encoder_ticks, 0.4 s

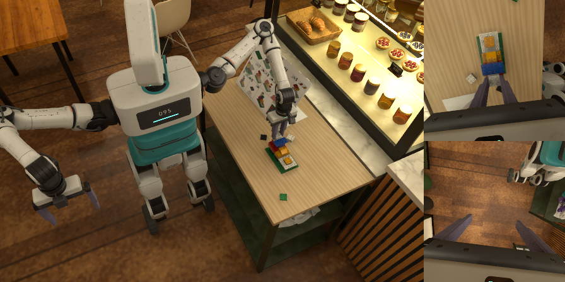R joints -9 119 25 107 -59 95 -153, 366 -391 1150, 0 0 -100, 0 100 0, 128. L joints 61 120 -86 128 -92 65 10, 201 499 900, 0 0 -100, 2 -100 0, 31. Torso joints 397. Base. Camera 977 -154 2146, -56 23 -80, 40 92 -2
1951,3398,2329,3262,1381,3126,302,128,2742,3412,1069,3503,1000,2782,2162,31,397,0,0,2048

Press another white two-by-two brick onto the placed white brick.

1951,3397,2329,3262,1381,3126,301,128,2742,3413,1068,3503,1000,2780,2161,44,398,0,0,2048
